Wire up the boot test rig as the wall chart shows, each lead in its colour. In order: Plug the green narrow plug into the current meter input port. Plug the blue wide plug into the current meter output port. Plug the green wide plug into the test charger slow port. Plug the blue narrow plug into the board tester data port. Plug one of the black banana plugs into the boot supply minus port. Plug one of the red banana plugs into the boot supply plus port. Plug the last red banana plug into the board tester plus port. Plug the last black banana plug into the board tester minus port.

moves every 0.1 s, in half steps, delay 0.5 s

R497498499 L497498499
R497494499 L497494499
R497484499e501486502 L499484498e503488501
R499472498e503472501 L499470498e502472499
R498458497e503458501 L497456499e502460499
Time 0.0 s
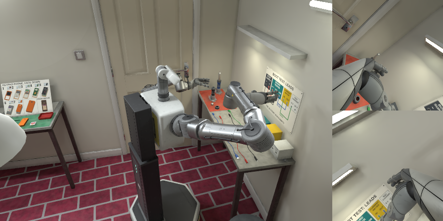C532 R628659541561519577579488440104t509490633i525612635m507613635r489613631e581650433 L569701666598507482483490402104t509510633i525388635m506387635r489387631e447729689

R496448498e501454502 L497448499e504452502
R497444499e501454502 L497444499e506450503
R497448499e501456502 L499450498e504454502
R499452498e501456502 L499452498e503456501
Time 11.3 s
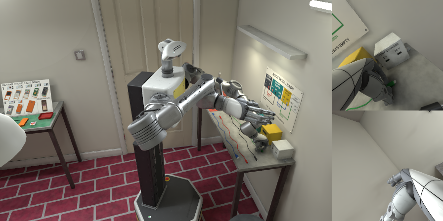C532 R586625444598519509511488401104t509490633i525612635m507613635r489613631e475615405 L643773546505600499403504475000t518460622i518434623m507453580r489456571e606694622

Lt500495499i501507499m500500497r500500497
Lt501489496i502513495m500500497r500499498
Lt502482493i504519491m500499497r500499498
Lt502481492i504519490m500499497r500499498
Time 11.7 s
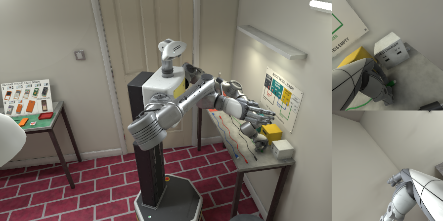C532 R586625444598520509511488401104t509490633i525612635m507613635r489613631e475615405 L643774546505600499403504475000t518459621i519434622m507453576r489456567e606694622

Lt501481492r500499498
L497496502t501482492m500499498r500499498
L497486502t502482492i504518491m500499498
L495472503500494500500t502481492r500499499
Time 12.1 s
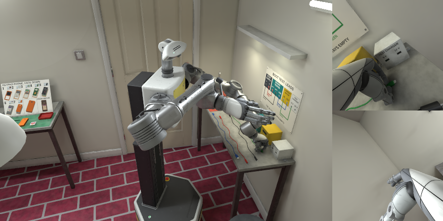C532 R586625444598519509511488401104t509490633i525612635m507613635r489613631e475615405 L643774546505600499403504475000t518459621i519435622m507453572r489456564e606694622

L491462508500488500500t502481492
L482464513500476500500t502481491i503516492e514476488
L476470518500462500500t502480490e520466475
L471474521500454500500t502480490e520466466
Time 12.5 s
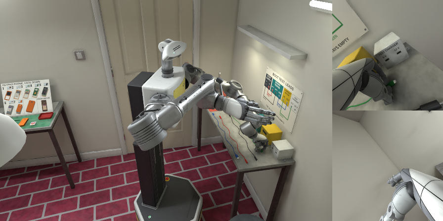C532 R586625444598520509511488401104t509490633i525612635m507613635r489613631e475615405 L642773546504600499403504475000t518458621i519436622m507452569r489454561e606694622

L469474522500452500500t502480490e519466464
L469474522501450502500t502480490r500500499e517466465
L470476524501450502500t502480490e515468466
L471478526503450501500t502480490e514468469
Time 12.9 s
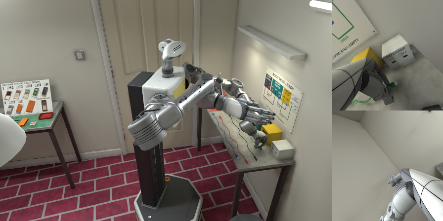C532 R586625444598519508511488401104t509490633i525612635m507613635r489613631e475615405 L640767547505600499407504463000t518458622i519438622m507451568r489454561e608691622

L472480527503450501500t502480489e512470473
L476482527501450502500t502480489i503515493e510470478
L480486530501450502500t502480489e509470483
L485492534501450502500t502480489e507474489
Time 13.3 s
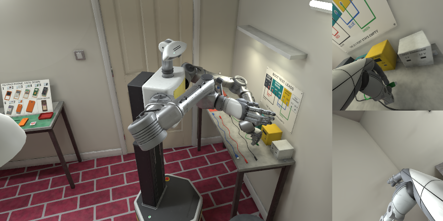C532 R586625444598519509511488401104t509490633i525612635m507613635r489613631e475615405 L634762552505600500426503433000t518458623i519438622m507451568r489454560e611683616

L488496536500450500500t502480489e507472496
L492502539500450500500t502480489e506476499
L496506541501450502500t503480489e504480500
L500510541499452503500t503480489e502484508
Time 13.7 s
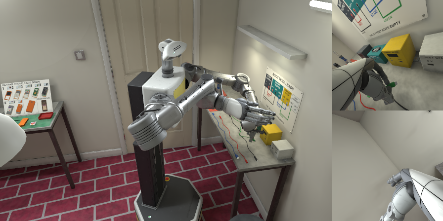C532 R586625444598519508511488401104t509490633i525612635m507613635r489613631e475615405 L628758557505600502453504412000t518458623i522438622m507451568r489454560e614677612

L504510539498454501500e499498514
L503508533500464500500
L502506524500476500500
hold
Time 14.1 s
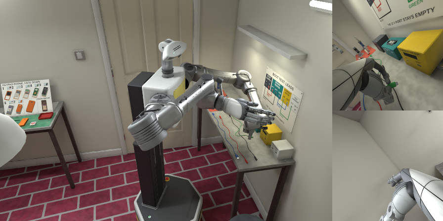C532 R586625444598520509511488401104t509490633i525612635m507613635r489613631e475615405 L626758565505600503487504401000t518458623i524439622m507451568r489454560e615671611

L500500504500496500500
L498498501
hold
L498500501t505479488i498514493
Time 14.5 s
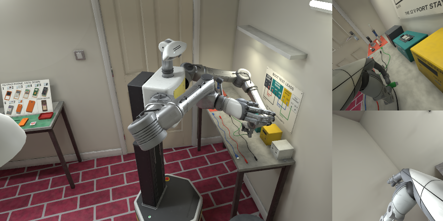C532 R586625444598520509511488401104t509490633i525612635m507613635r489613631e475615405 L627760572503600504517504401000t518458623i524439622m507451568r489454560e615670615

L508510502
L521520504498500501500
L531530506499502503500t506479488i502513494
L533534506
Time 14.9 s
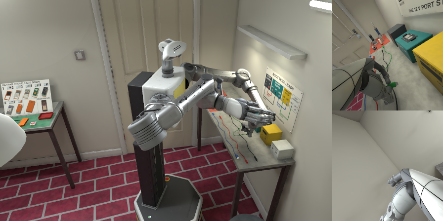C532 R586625444598520509511488401104t509490633i525612635m507613635r489613631e475615405 L627760572503600504520504402000t518458623i524439622m507451568r489454560e615671616

L525534504498500501500
L515530503
L506524503
L501520502t504484491i500511495
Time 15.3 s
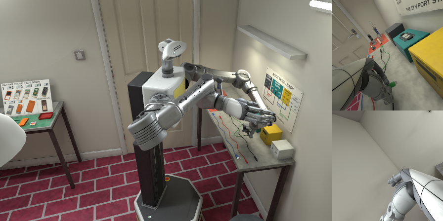C532 R586625444598520509511488401104t509490633i525612635m507613635r489613631e475615405 L630763573502600504520503402000t518459623i519438622m507451568r489454560e615672615

L498512501t502494498i500504499
Lt500501500i501500500
Li501499500
Lt500501500
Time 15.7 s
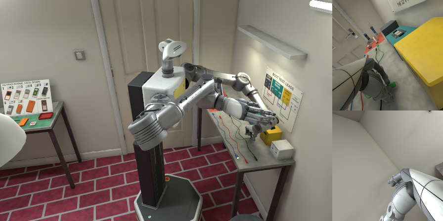C532 R586625444598520508511488401104t509490633i525612635m507613635r489613631e475615405 L635770573501600504520503402000t518458623i521438622m507451568r489454560e614676612

Lt500502500i500499500
Lt499504500i499497500
Lt499510500i499492501m500501504r500501503
Li498490501m500502507r500501506
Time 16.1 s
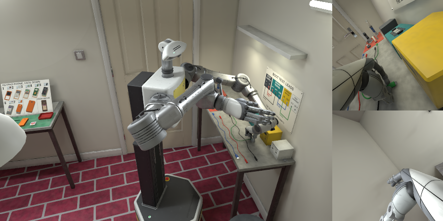C532 R586625444598519509511488401104t509490633i525612635m507613635r489613631e475615405 L635772573501600503520503402000t518459623i522437622m507451568r489454560e614677611

Lt499506500i497494501m500502508r500501507
L498494501t500501500i498500501m500501507r500501506
L494482501m500500505r500501505
L489470501i499503500r500501504
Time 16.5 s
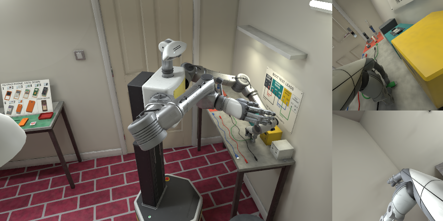C532 R586625444598520509511488401104t509490633i525612635m507613635r489613631e475615405 L635773573501600503520503402002t518462623i521435622m507451568r489454560e614678611

L479470500m500499502
L471478498
L477488499
hold
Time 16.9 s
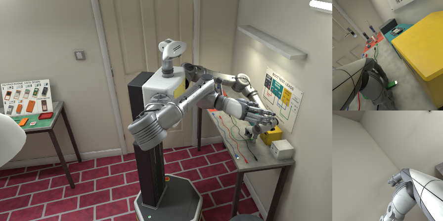C532 R586625444598520509511488401104t509490633i525612635m507613635r489613631e475615405 L635772573501600503520503402012t516469622i519428624m507454577r489455568e614677611

hold
L498498501
L500500500
L509506504500502500500
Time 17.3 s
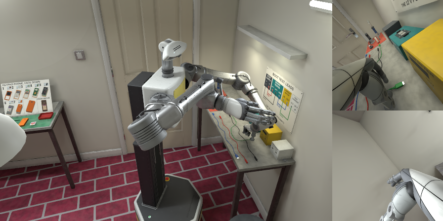C532 R586625444598519509511488401104t509490633i525612635m507613635r489613631e475615405 L631767572502600503519503402011t517468622i518430624m507453580r489456571e615674614

L518516508500504500500
L524524509500504500500
L521530509
L512528505500502500500
